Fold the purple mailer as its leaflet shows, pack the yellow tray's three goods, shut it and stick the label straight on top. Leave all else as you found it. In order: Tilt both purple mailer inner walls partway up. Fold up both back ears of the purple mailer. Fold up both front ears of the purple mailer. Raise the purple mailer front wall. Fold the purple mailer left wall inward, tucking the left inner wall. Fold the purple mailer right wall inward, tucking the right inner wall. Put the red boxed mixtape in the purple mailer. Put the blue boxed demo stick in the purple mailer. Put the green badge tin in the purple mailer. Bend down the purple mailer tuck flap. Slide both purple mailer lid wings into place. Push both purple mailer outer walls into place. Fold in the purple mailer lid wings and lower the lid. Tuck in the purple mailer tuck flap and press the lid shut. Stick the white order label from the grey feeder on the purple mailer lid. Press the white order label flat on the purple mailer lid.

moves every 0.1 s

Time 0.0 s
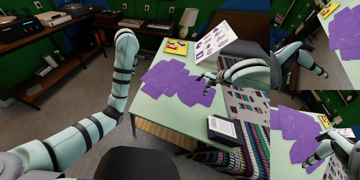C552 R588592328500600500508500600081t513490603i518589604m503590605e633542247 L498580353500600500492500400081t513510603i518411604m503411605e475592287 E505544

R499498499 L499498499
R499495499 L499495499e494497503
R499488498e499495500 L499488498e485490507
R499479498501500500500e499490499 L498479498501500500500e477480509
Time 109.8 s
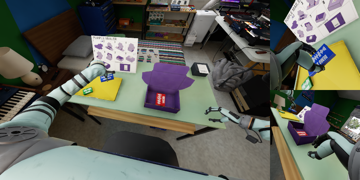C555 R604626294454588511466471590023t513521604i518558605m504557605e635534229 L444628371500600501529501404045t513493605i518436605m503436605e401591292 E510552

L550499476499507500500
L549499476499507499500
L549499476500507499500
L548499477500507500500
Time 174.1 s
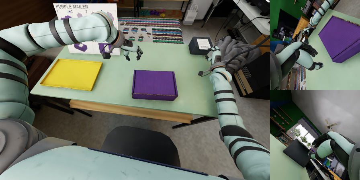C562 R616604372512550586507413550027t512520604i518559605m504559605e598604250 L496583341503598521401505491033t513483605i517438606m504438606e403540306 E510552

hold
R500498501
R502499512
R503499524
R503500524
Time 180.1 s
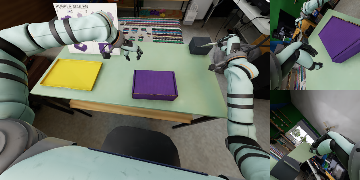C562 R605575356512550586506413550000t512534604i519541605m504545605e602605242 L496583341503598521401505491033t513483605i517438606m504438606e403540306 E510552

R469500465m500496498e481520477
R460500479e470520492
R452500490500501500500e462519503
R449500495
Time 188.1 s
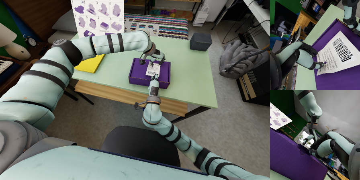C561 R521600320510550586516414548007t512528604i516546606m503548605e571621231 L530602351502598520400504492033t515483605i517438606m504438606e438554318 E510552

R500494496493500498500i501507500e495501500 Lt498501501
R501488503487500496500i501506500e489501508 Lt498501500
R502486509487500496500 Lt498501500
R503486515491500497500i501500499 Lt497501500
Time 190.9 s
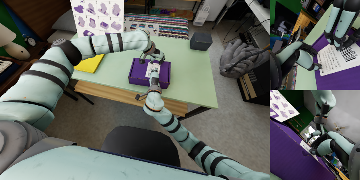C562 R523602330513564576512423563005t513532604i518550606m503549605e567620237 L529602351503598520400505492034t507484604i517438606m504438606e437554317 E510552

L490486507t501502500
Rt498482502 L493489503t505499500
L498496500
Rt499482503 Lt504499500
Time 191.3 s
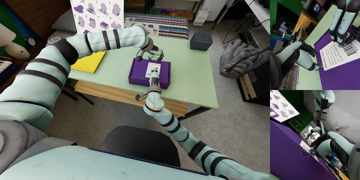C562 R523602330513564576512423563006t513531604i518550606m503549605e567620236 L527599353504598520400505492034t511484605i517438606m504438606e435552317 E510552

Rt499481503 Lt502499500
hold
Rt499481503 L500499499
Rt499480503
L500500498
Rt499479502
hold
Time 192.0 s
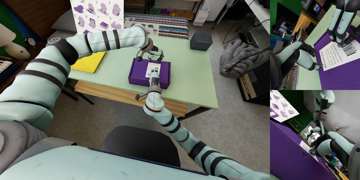C562 R523602330513564576512423563007t513531604i518550606m503549605e567620236 L527599353504598520400505492034t512484605i517438606m504438606e435552317 E510552

Rt499478502 L500499500
hold
R500498500t499472501i500505500m500506500 L500501498501500502500
R500489499t499464499i500511500m500512500 L500507496501500504500
R510484496500497499500t500458496i500516500m501512500 L500510496501500504500
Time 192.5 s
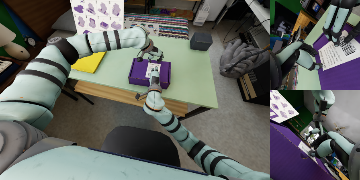C562 R523600330513564576512423563022t513520605i518554606m503554605e566620237 L527600352501598521400503492034t512484605i517438606m504438606e435552317 E510552

R527486492500492500500t500462494i500517500m500514500 L500509498
R539489488500488500500t501472494m500512500e557490489 L501506498500500501500
R544489486500487500500t497483495e568482486
R545489487500486500500t497491497e571473483 L500501496
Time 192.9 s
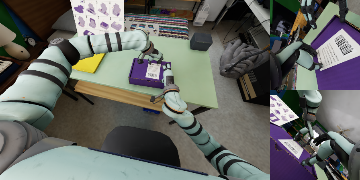C562 R538594326501564577502423564066t516491602i518570606m503569605e588616233 L527602352500598522400501492033t512484605i517439605m504438606e436553317 E510552

R544489486500486500500t498497498e571464478 L498495492i502499500
R543487486500486499500t501512503 L496492482
R543486486500486499500t501517504 L493494471e487491499
R542487486501487500500t500516504 L492502472i499500500
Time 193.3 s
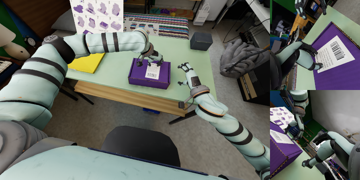C562 R556589320485565575487424563063t514495603i518571606m503571605e617596221 L525601344499598522400501492034t512484605i518438605m504438606e432550316 E510552

R542487487501487500500t499513502 L495509484i499500500
R532490490500489500500 L498509495
R514495496t499505500 L499505499
R502499500 L497501497
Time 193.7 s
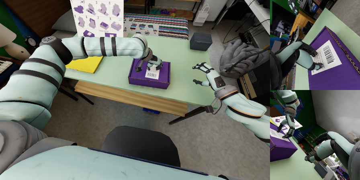C562 R569586317474564572478423561052t514506605i518571606m503571605e628578211 L524603341499598522400501492033t512484605i517438605m504438606e430551317 E510552

L496494492i501499501
L495492484i502500501
L493494474i501500500
L493502474
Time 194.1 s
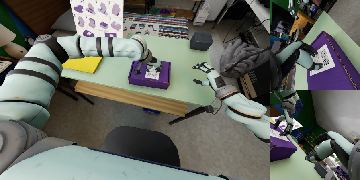C562 R569586316474564572478423560050t513508605i518571606m503571605e628578210 L522601333499598522400501492034t512484605i518437606m504438606e427549316 E510552

L496509485
L498510494
hold
hold
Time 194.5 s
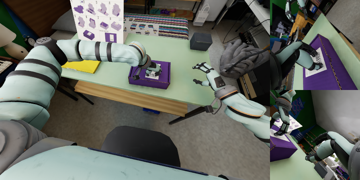C562 R569586317474564572478423560050t513508605i518571606m503571605e628578211 L522603330500598522400501492033t512484605i517438605m504438606e426551316 E510552

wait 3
Li501499501
R498498500
Lt501500500
Li502499501
R499499499
hold
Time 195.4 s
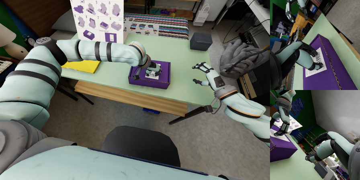C562 R569586317474564572478423560050t513508605i518571606m503571605e628578211 L522603330500598522400502492033t513484605i517438605m504438606e426551316 E510552

L499500499
L499491499
L490483502
L475479507
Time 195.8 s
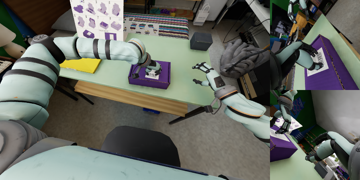C562 R569586316474564572479423561050t513508605i518571606m503571605e628578211 L520600330499598521400501492034t513484605i519437606m504438606e424548315 E510552

L463481510i499501500
L458483511
L457483512
L457483513
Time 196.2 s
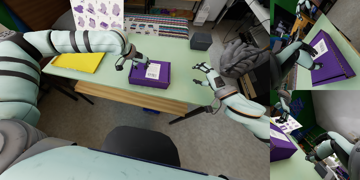C562 R569586316474564572478423560050t513508605i518571606m503571605e628578211 L503592335499598522400501492033t513484605i518438606m504438606e409542310 E510552

L457483513
L457483513
L457483512
L457483512
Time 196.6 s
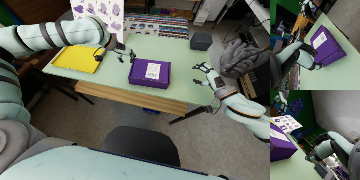C562 R569586316474564572478423560050t513508605i518571606m503571605e628578211 L485585341499598522400501492033t513484605i518438606m504438606e396537301 E510552

L467487510
L484494505
hold
hold
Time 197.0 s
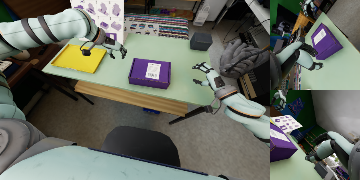C562 R569586317474564572478423560050t513508605i518571606m503571605e628578211 L476582344499598522400501492033t513484605i518438606m504438606e391536296 E510552

hold
L500498498
hold
hold
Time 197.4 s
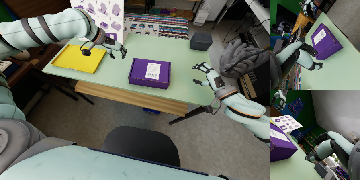C562 R569586316474564572478423560050t513508605i518571606m503571605e628578211 L476582343499598521400500492033t513484605i518438606m504438606e391536296 E510552

hold
hold
hold
hold
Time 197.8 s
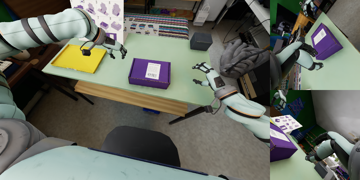C562 R569586316474564572478423560050t513508605i518571606m503571605e628578211 L476582343499598521400500492033t513484605i518438606m504438606e391536296 E510552

hold
hold
hold
hold
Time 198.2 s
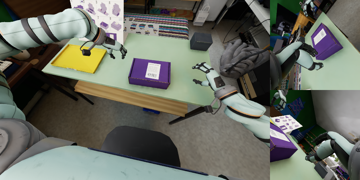C562 R569586316474564572478423560050t513508605i518571606m503571605e628578211 L476582343499598521400500492033t513484605i518438606m504438606e391536296 E510552

done
